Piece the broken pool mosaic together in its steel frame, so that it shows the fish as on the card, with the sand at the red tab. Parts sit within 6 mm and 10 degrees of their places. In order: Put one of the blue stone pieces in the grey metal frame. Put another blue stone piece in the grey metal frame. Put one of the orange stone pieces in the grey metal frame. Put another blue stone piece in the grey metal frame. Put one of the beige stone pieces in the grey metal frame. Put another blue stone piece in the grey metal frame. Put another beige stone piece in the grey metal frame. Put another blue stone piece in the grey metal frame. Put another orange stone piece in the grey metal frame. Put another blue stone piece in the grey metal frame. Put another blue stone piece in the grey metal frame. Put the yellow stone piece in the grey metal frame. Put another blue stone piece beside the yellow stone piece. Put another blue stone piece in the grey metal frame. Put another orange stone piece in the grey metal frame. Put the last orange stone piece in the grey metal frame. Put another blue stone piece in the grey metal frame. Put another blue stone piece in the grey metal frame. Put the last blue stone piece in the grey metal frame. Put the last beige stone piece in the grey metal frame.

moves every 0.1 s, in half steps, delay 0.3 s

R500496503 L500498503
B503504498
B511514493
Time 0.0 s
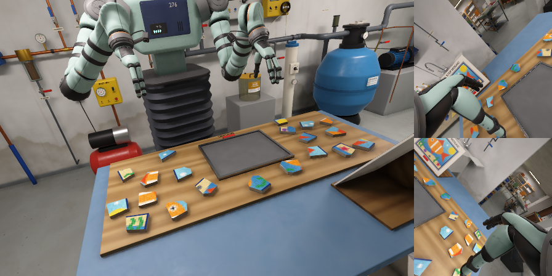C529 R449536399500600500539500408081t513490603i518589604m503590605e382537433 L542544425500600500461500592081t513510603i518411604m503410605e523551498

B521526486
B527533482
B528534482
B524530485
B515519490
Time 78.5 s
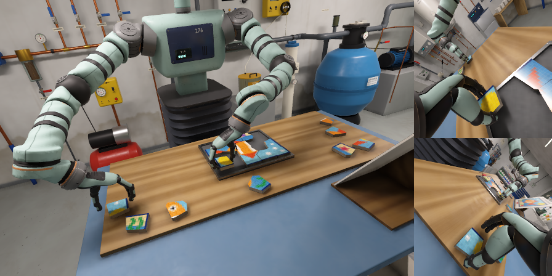C529 R430596353501600500591499542066t513500605i518578605m504578605e396534409 L503595386500600501591500541040t513489604i518437605m503436606e565543454

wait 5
R504496504 L504496504
hold
R503494506
hold
hold
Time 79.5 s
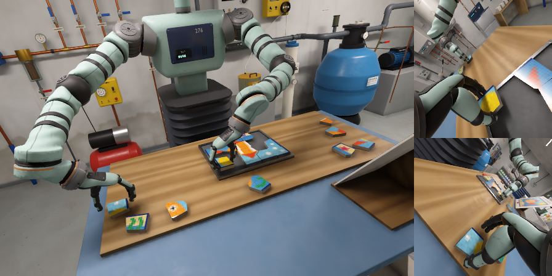C529 R430596353500600500591500542066t513500605i518578605m504578605e396534409 L503595386500600500591500541040t513489604i518437605m503436606e565543454

R501510504t500503500i500495500m500496500 L500498503497502497500
R503520506t500504500m500495500 L499500501493504496500
R501518507i500495500m500495500 L499504501
R500512506t500504500i500495500m500495500 L500508503
R501506504t500504500i500495500m500495500 L500508503497500506500
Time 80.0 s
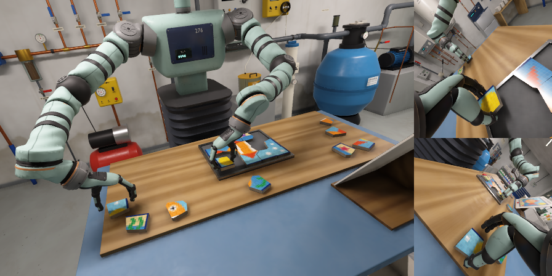C529 R430597353500600500591500542065t513500605i518577605m504578605e396534410 L503595386501600499591499541040t513489604i518437605m503436606e565543454

Ri500495500m500495500 L501506501494500509500
Rt500504500i500495500m500495500 L504504501494500511500
Rt500499500i500495500m500495500 L504504501494500511500
Ri500499500m500495500 L501502501496500507500
R500496503t500504500i500498500m500499500 Lt499494500m501503499
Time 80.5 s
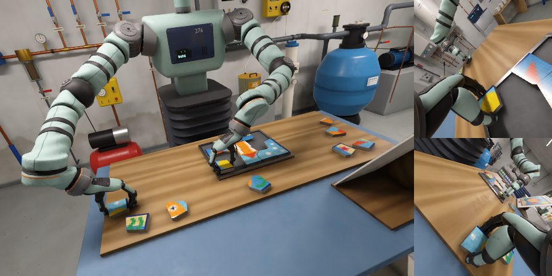C529 R431601354500600500591500542051t513506605i518569605m504570605e398536410 L503598385499600495592503539040t513489604i518437605m503436606e565546456

Rt500508500i500498500
hold
Ri500497500
Ri500496500m500498500
Lt500495500i500502500m500502500
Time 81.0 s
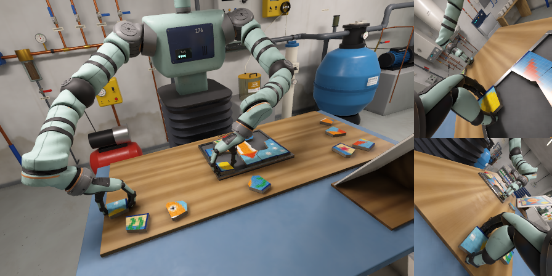C529 R430601354500600500591500542049t513506605i518567605m504567606e398536410 L503599385493599493592509539040t513489605i518438605m504436605e565548458

Rm500498499 Lt500498500i500501500m500501500
R504496504 Lt500501500i500499500m500499500
R504490504 Lt500501500m500499500
R501484504 Lt500502500i500497500m500498500
R501472504 L501492504t500502500i500497500m500497500
R503464506500502500500 L501484504t500505500i500491500m500493500
